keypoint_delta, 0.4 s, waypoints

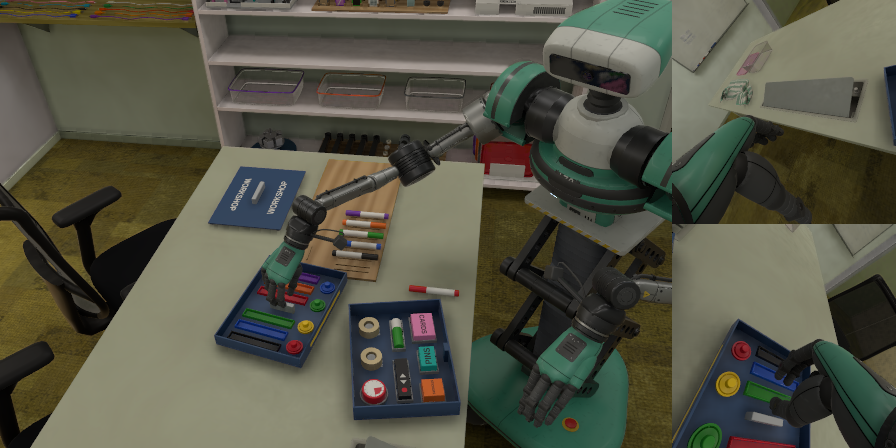R -187 1093 1085, -12 99 9, -57 0 -82, 22, tips 15 28 125, 24 66 126, 6 66 125, -10 41 66, -21 39 60. L 307 951 685, -1 100 0, 79 1 62, 96, tips 15 12 123, 21 -106 124, 4 -106 125, -13 -107 122, -28 -104 102. Base. Camera 1196, -4 63 78, 100 6 0

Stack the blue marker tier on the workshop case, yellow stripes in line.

R501512535477498506490498490t500500500i500500500m500500500r500500500l500500500 L500500500 B500500500
